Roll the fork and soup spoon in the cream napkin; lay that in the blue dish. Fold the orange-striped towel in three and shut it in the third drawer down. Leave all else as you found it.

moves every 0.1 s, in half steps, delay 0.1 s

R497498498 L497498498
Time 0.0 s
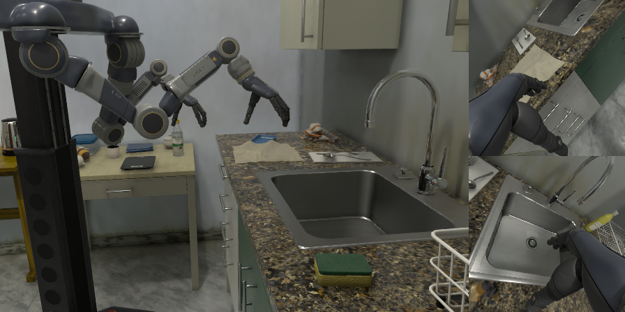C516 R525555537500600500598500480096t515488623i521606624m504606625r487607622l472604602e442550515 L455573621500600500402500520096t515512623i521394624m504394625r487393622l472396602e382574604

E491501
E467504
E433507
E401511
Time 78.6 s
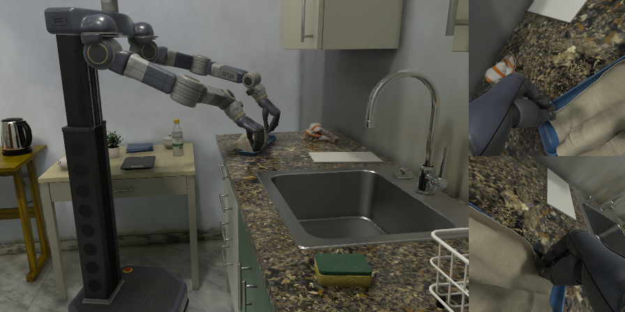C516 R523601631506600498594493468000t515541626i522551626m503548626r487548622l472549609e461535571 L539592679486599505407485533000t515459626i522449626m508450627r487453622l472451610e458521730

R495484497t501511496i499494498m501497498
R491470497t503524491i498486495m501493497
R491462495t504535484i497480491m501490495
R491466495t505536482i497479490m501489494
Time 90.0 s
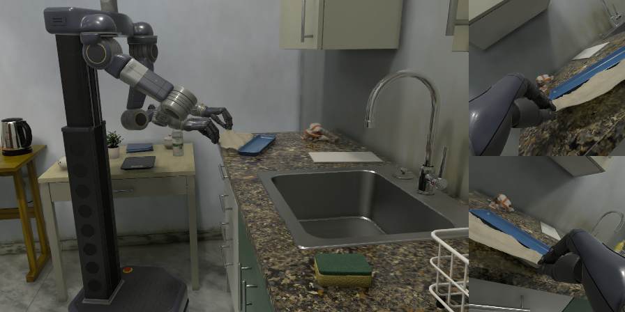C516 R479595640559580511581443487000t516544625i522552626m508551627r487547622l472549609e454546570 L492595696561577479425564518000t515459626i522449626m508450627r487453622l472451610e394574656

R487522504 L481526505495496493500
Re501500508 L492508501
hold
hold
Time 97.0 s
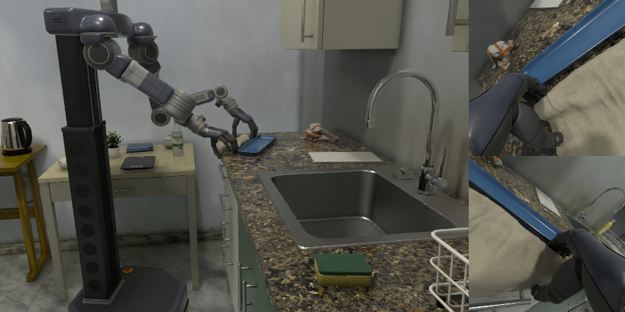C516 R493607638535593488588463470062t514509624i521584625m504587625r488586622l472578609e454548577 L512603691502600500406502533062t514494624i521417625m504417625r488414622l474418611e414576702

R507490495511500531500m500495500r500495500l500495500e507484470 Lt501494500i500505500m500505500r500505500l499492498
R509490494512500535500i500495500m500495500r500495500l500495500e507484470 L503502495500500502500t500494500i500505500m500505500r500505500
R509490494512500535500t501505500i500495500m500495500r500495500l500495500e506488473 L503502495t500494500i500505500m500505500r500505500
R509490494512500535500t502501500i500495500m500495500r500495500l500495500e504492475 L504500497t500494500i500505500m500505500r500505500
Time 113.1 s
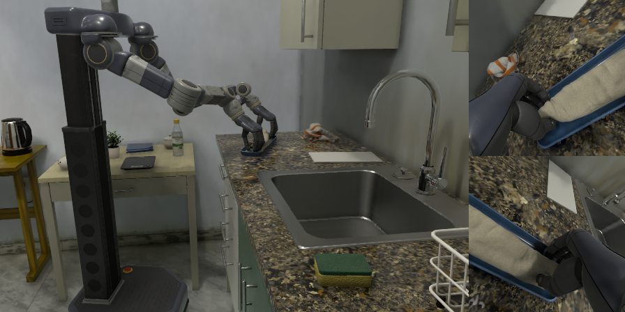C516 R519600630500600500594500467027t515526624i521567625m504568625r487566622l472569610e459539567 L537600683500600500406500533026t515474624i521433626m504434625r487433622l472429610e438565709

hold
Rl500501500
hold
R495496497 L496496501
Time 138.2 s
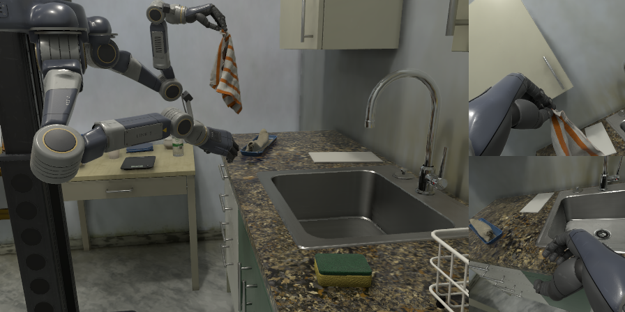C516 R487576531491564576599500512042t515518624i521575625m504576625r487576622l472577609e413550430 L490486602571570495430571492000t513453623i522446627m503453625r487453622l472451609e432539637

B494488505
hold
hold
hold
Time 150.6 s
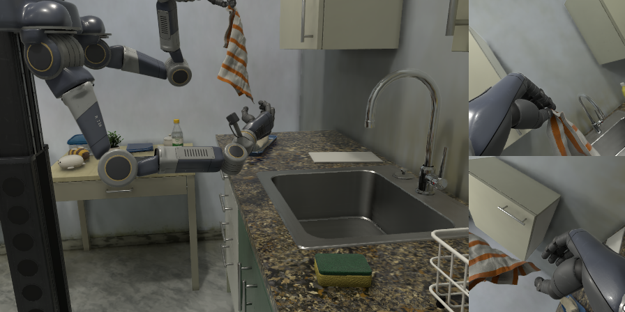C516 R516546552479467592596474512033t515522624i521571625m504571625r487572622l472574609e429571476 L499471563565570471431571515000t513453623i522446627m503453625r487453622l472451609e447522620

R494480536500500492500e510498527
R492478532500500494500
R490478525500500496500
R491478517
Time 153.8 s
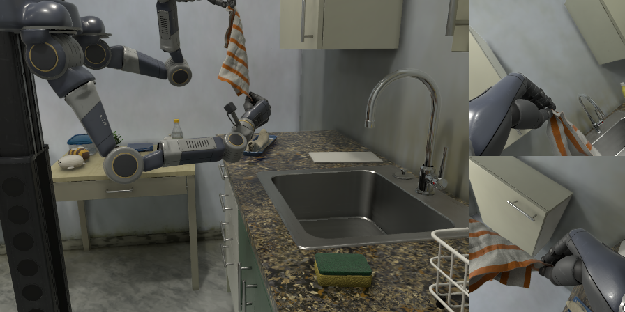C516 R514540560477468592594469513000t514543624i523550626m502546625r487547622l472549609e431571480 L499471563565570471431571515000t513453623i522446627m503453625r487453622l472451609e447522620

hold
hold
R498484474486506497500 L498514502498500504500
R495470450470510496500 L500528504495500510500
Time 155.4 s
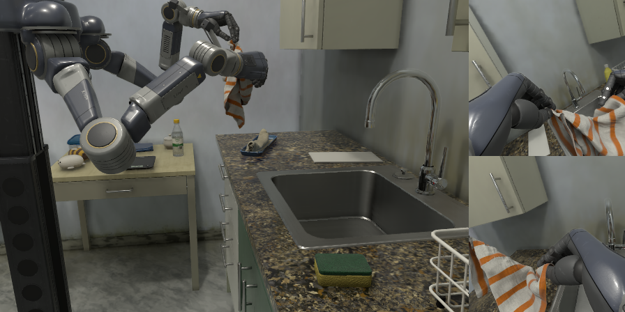C516 R513518529504552585595472513000t514545624i523551626m502547625r487547622l472549609e439544437 L500500564547580463416553509000t513453623i522446627m503453625r487453622l472451609e439542619

R491460487464510496500 L497556492495500510500
R491460489464510496500t505532483 L497554492495500510500
R488458493462510496500 L499554490495500510500
R488456493462512496500 L499554490495500512500
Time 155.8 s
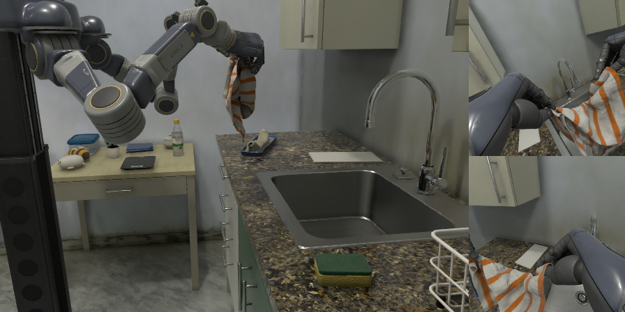C516 R512510525512574567595473513000t514545624i523551626m502546625r487547622l472549609e446525432 L500512562541582460412547507000t513453623i522446627m503453625r487453622l472451609e434550617

R490458495464512496500 L499554490495500512500
R490458495464510498500e524404505 L499554490495500510500
R490458495464510498500e521400515 L499554490495500510500
R490462495466510496500e515414517 L497550492496500508500
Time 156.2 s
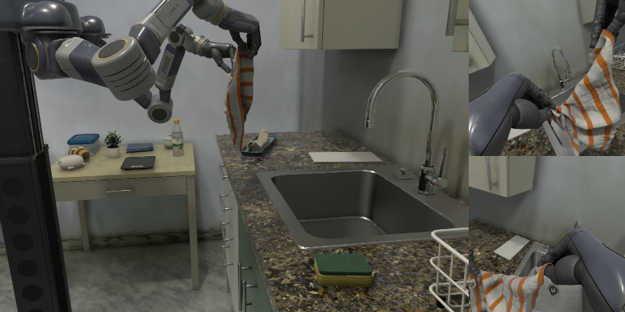C516 R510501523519588543596474512000t514545624i523551626m502546624r487547622l472549609e451504434 L500524559534584457408539505000t513453623i522446627m503453625r487453622l472451609e428557614

R492476498478506497500 L496530496498500506500t505482491i498514494m501502498r500495501l499495501
Lt503504499i499497499m501489500r500490500l499487501
L498498500t502519501i499493498m499481502r499481500l500481500
Lt503522502i499486499m500487501r501486500l501487500
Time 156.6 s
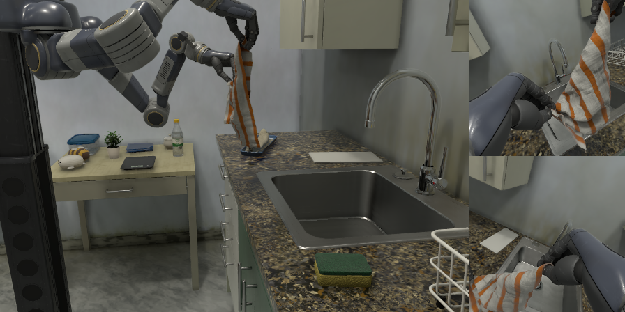C516 R510499522521592534596474512000t514545624i523551626m502546625r487547622l472549609e452497435 L500529559531584456407537505001t514458623i522443626m503442625r487442622l471439610e427559614

Lt501520501i499487499m501489500r501492500l501492500
Lt500508500i500493500m501495499r501495500l501496500
hold
L494500506498498500500t500502500i500498500m500496500r500495500l500495500
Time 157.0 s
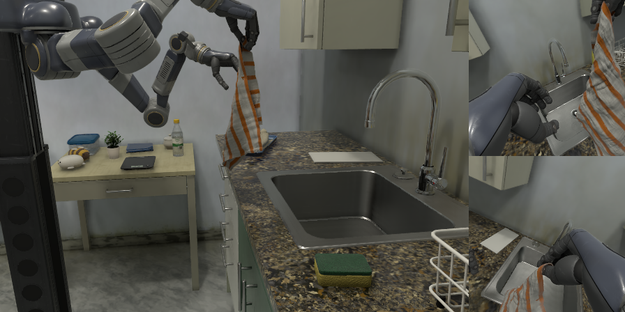C516 R510499522521592534596474512000t514545624i523551626m502546625r487547622l472549609e452498435 L500529559531584456407537505029t515476624i521431625m504432625r488432622l472430610e427560614

L468502530489496509500t500504500i500496500m500495500r500495500l500494500
L445510553479494519500
L443530547473494520500
L454554525471494520500m500499500
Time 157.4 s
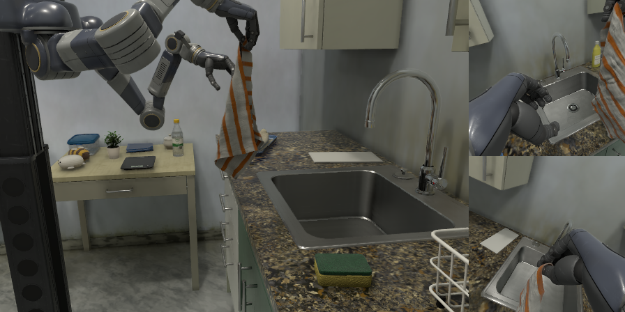C516 R510499522521592534596474512000t514545624i523551626m502546625r487547622l472549609e452498435 L491532566525581446404527497037t515479624i521427625m504427625r488427622l472424610e418565614

L472578498471496520500
L487594479473498518500
L492600471473498516500
L492600471471498516500
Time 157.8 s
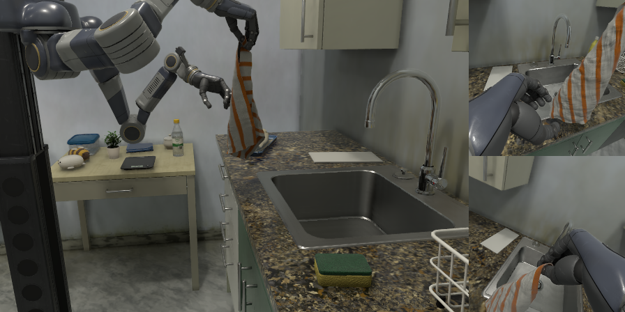C516 R510499522521592534596474512000t514545624i523551626m502546625r487547622l472549609e452498435 L487551563516570430401512490038t515480624i521427625m504427625r488427622l472424610e400576603

L490600471471498516500
L490594475475498514500
L493558486485498509500
hold
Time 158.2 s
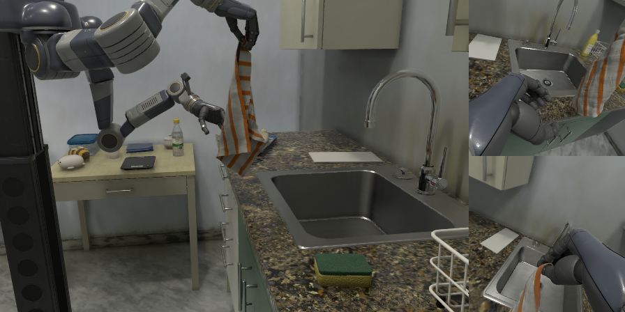C516 R510499522521592534596474512000t514545624i523551626m502546625r487547622l472549609e452498435 L485569557510557419401500488038t515480624i521427625m504427625r488427622l472424610e386580594

hold
hold
L498498500
hold
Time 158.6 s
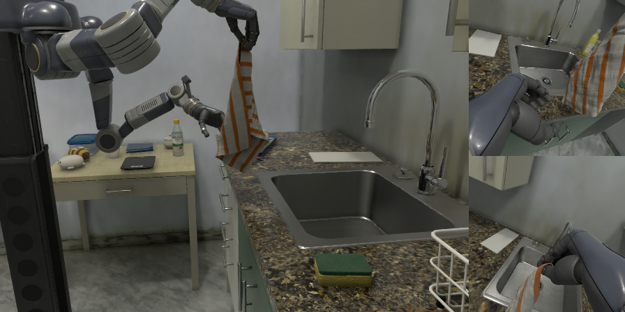C516 R510499522521592534596474512000t514545624i523551626m502546625r487547622l472549609e452498435 L485569557510557419401500488038t515480624i521427625m504427625r488427622l472424610e386580594

R496498502
R496500502
R496500502
hold
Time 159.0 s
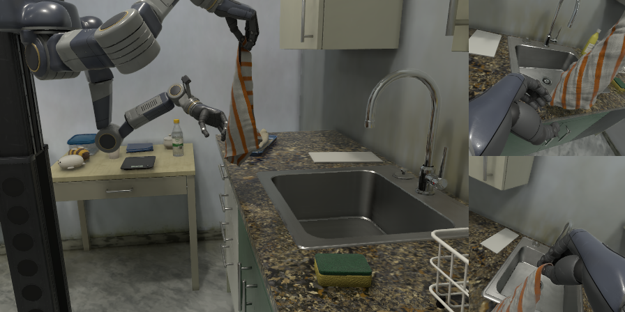C516 R510499522521592534596474512000t514545624i523551626m502546625r487547622l472549609e452498435 L485569557510558419401500488038t515480624i521427625m504427625r488427622l472424610e386580594

hold
hold
hold
hold
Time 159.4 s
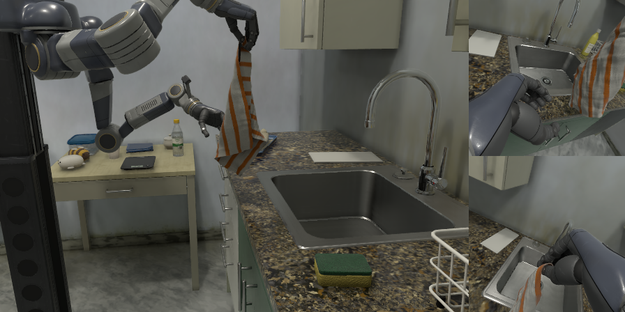C516 R510499522521592534596474512000t514545624i523551626m502546625r487547622l472549609e452498435 L485569557510558419401500488038t515480624i521427625m504427625r488427622l472424610e386580594

hold
hold
hold
hold
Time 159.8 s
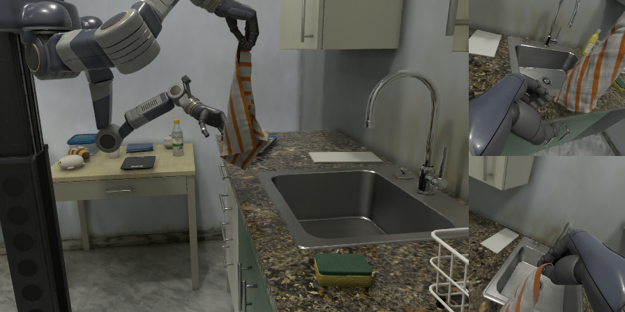C516 R510499522521592534596474512000t514545624i523551626m502546625r487547622l472549609e452498435 L485569557510558419401500488038t515480624i521427625m504427625r488427622l472424610e386580594

hold
hold
hold
hold
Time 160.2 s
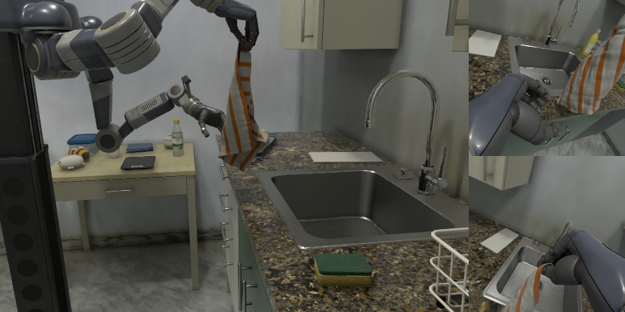C516 R510499522521592534596474512000t514545624i523551626m502546625r487547622l472549609e452498435 L485569557510558419401500488038t515480624i521427625m504427625r488427622l472424610e386580594

hold
hold
hold
hold
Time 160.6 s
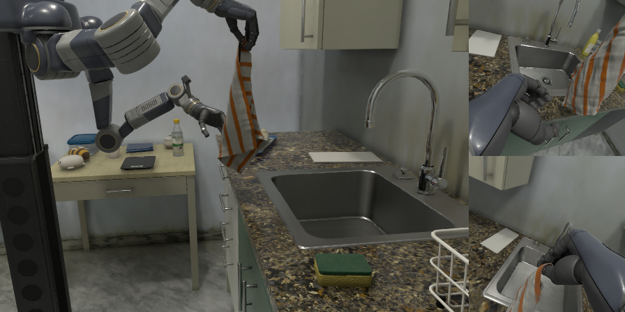C516 R510499522521592534596474512000t514545624i523551626m502546625r487547622l472549609e452498435 L485569557510558419401500488038t515480624i521427625m504427625r488427622l472424610e386580594

hold
R496498502498498500500
R496496502492486496500 L500500502498500500500
R496494504489474491500 L504498504496500500500
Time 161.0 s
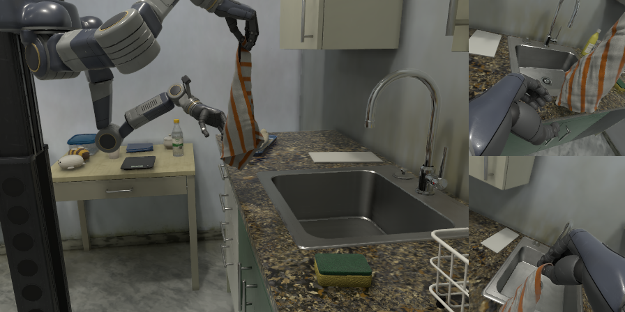C516 R510499522521592533595473517000t514545624i523551626m502546625r487547622l472549609e452498435 L485569557510557419401500488038t515480624i521427625m504427625r488427622l472424610e386580594

R496496502487468489500 L506498504496500498500
R496496502487466489500 L504498504
R496494504487466489500 L504498504496500500500
R496494504487466489500e502506502 L504498504
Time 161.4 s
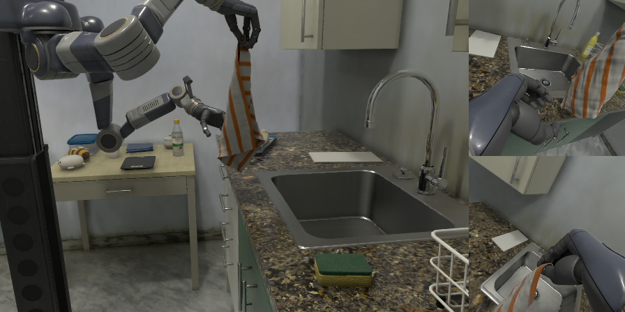C516 R509498522520594529585469543000t514545624i523551626m502547625r487547622l472549609e452501435 L487568558510555417401500488038t515480624i521427625m504427625r488427622l472424610e387580595

R496496504487466489500 L504498504496500500500
R494494504487468489500 L504498504
R494494504487468489500 L504498504498498500500
R496496504487466489500 L504498504496498498500
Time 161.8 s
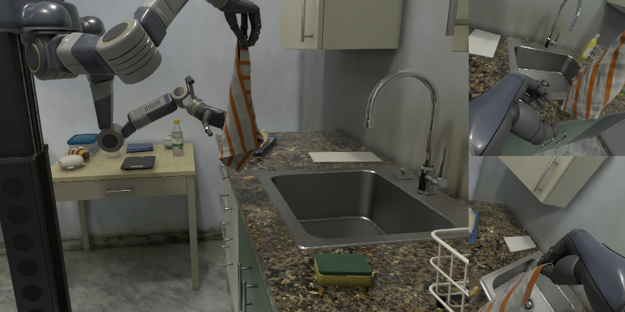C516 R509497523521595524569468565000t514545624i523551626m502547625r487547622l472549609e453503436 L488568558511553416401500487038t515480624i521427625m504427625r488427622l472424610e388580595

R496496504487466491500 L504498504496500498500
R494494504487466489500 L504498504496500500500
R494494504485466489500e509492513 L504498504
R496496502485468489500 L504498504496500500500
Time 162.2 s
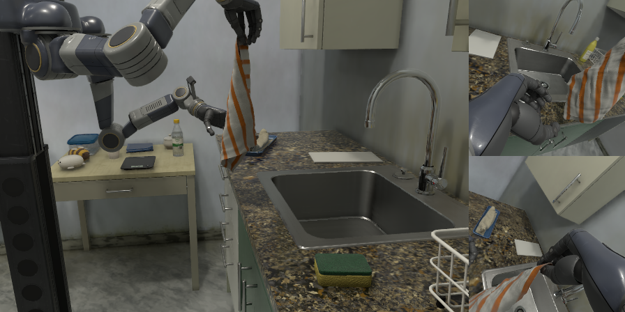C516 R508496523523595520547472584000t513546624i523551626m502547625r487547622l472549609e455503439 L490568559511551415401500487038t515480624i521427625m504427625r488427622l472424610e388579596

R496496502487468489500 L504498502
R494496504485468489500 L504498502496500500500
R494496504485468489500 L506498502
R494496504485468489500 L506496504496500498500
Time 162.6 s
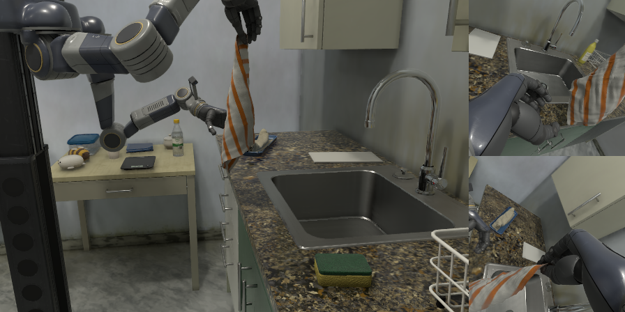C516 R508496523526595515523479595000t513547623i523551626m502548625r487547622l472549609e458502442 L491568560511549413401500487038t515480624i521427625m504427625r488427622l472424610e390579596

R496496504483468489500 L506496504
R494494504483466489500 L506498504496500500500
R494494502485468489500e511480521 L506498502496500500500
R494496502485468491500 L506498502496500500500
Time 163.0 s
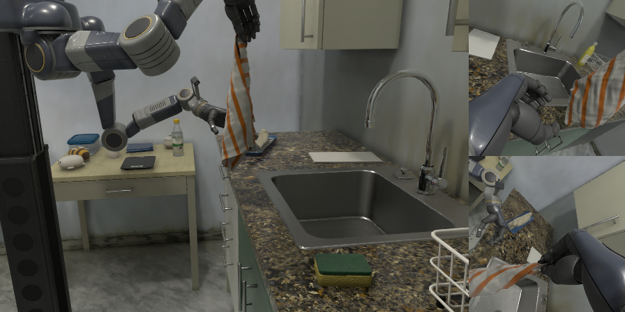C516 R508495524531595510497490599000t513547623i523551626m502548625r487547622l472549609e460498447 L493567560511546412401500487038t515480624i521427625m504427625r488427622l472424610e391579597

R494496502483468491500 L506498504
R494496504485468489500 L506498504498500500500
R496498504485468489500 L506498504496500500500
R496496502485468489500 L506498502496500498500
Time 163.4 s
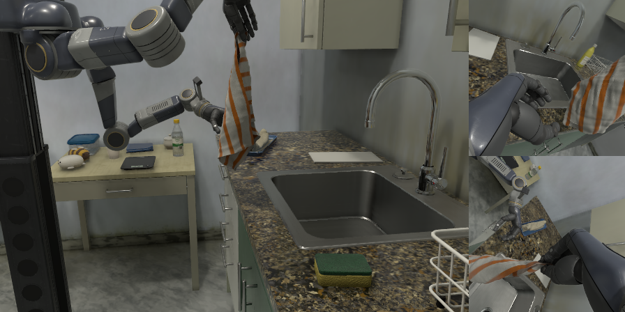C516 R507495524536593507473503596000t513547623i523551626m502548625r487547622l472549609e463495452 L495567561511544411401500487038t515480624i521427625m504427625r488427622l472424610e392579598

R494496502483468489500e505476520 L506498502496500498500
R492496502483468489500 L506498502496500500500
R494496502485468489500 L506498502496500500500
R496498502487470491500 L506498502
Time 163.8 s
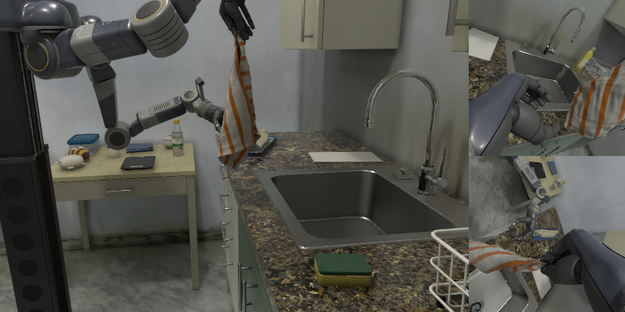C516 R507494524542591506451517585000t513547623i523551626m502548625r487547622l472549609e464490457 L497567561511541410401500487038t515480624i521427625m504427625r488427622l472424610e393578599

R496498502490482493500
R496498502496494498500
hold
hold
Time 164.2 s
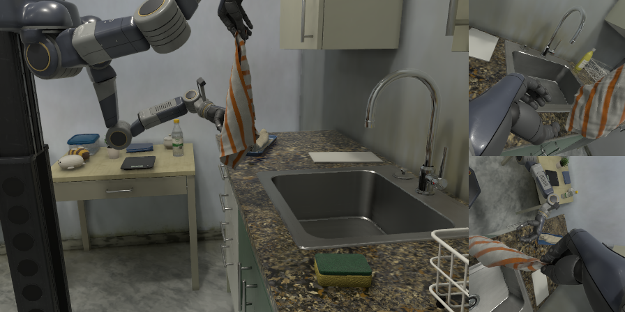C516 R507494525544590506444522580000t513547623i523551626m502548626r487547622l472549609e464489459 L497567562511541409401500487038t515480624i521427625m504427625r488427622l472424610e394578599

hold
hold
hold
hold
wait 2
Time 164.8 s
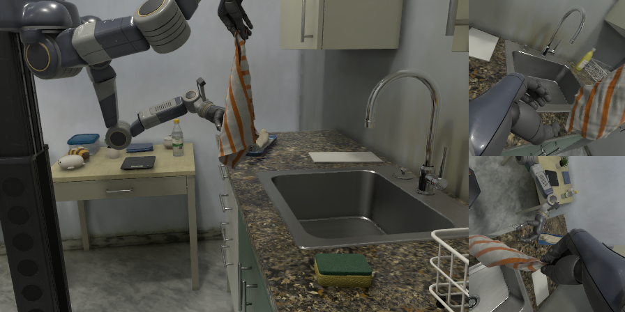C516 R507494525544590506445522580000t513547623i523551626m502548626r487547622l472549609e464489459 L497567562511541409401500487038t515480624i521427625m504427625r488427622l472424610e394578599

hold
hold
hold
hold
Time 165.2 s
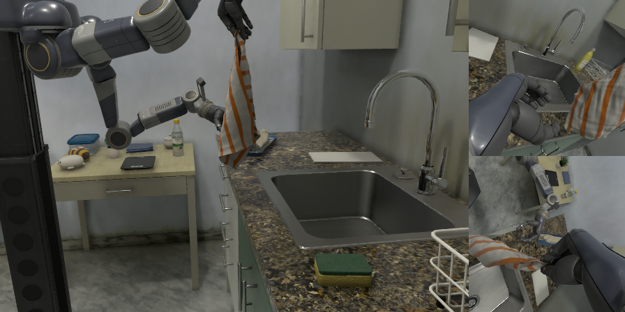C516 R507494525544590506445522580000t513547623i523551626m502548626r487547622l472549609e464489459 L497567562511541409401500487038t515480624i521427625m504427625r488427622l472424610e394578599

hold
hold
R489504519501502514500 L493504522498500500500t500499500m500501500r500502500l500503500e498500508
R480508539502506530500 L489508541t500490499i500504500m500503500e493500510
R477510549502508536500 L489508551t500498500i500501500m500501500
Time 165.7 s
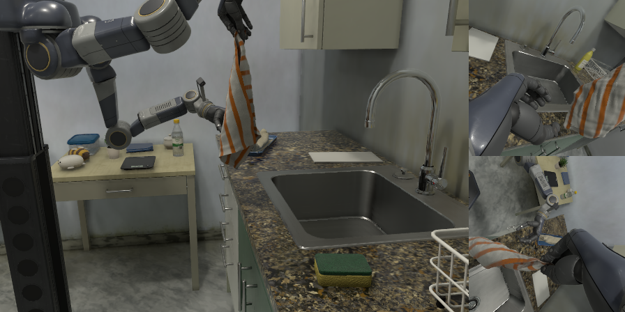C516 R505494527537593506444517581000t513547623i523550626m502548626r487547622l472549609e466489463 L497567564512540409401500487037t515479624i521427625m504427625r488428622l472426610e393578600

R477510551502508536500 L487508551498500500500t501490498i500506499m500503499
R477512549502506536500 L487508549t500503501i500499500m501500500
R477512545502508536500 L487508547498500500500t500496500i500502500m500502500
R477512543502508536500 L487508547t499505502i500498501m500500501
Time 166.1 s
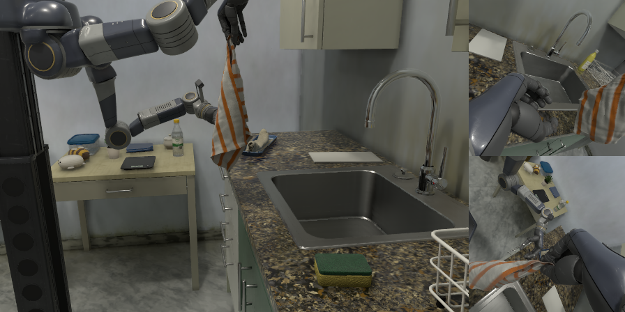C516 R500497538510599506447501584000t513547623i523551626m502548626r487547622l472549609e468491473 L494569575512539409401500487028t515473624i521431625m504429625r488429622l472427610e392578600

R479512543502508536500e507510545 L487508547
R477512545502508536500e506512540 L489508547498500500500t500504500
R477512545504508536500e506518538 L489508547
R477514545504508536500e506522538 L487508547498500500500
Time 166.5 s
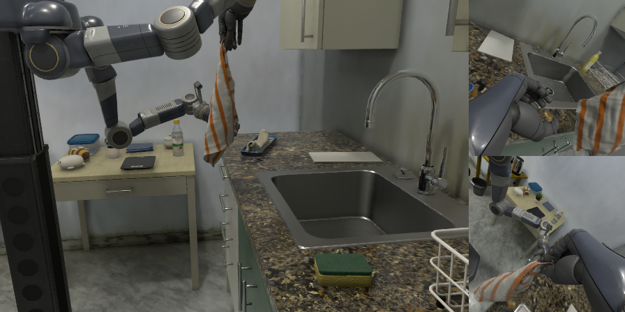C516 R495500548483598507454486588000t513547623i523551626m502548626r487547622l472549609e470494482 L492571586512538408401500487032t515476624i521430626m504430626r488429622l472427610e392578602

R479514541502508534500 L487508545
R487508523501504520500 L492504526
R494502506502502506500
L498498498
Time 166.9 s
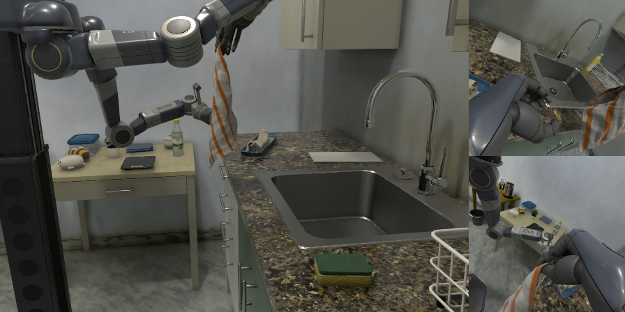C516 R491502556464593509461476589000t513547623i523550626m502548626r487547622l472549609e470498486 L491573594512537408401500487032t515477624i521430626m504430626r488429622l472427610e392577603

hold
R496498496500500500500
hold
hold
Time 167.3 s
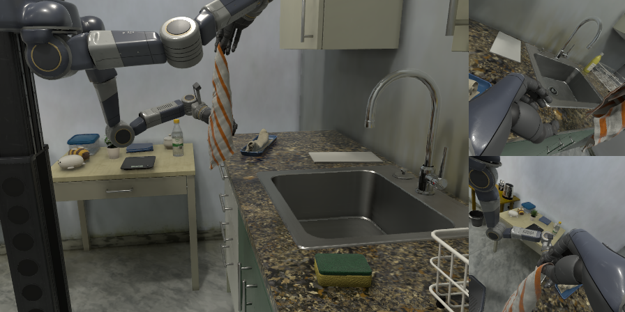C516 R491502555464593510462476589000t513547623i523550626m502548626r487547622l472549609e470498486 L491573594512537408401500487032t515477624i521430626m504430626r488429622l472427610e393577604

hold
hold
hold
hold
